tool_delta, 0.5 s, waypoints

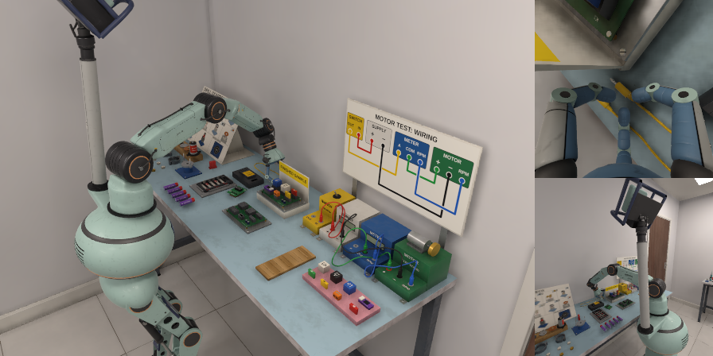R 49 977 1755, 34 85 -40, -55 53 65, 26, tips 0 -21 132, 18 11 132, -18 11 132. Base. Camera 998, -1 48 88, 100 2 0

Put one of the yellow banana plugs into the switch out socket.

R500501516500499498501t500500500i500500500m500500500
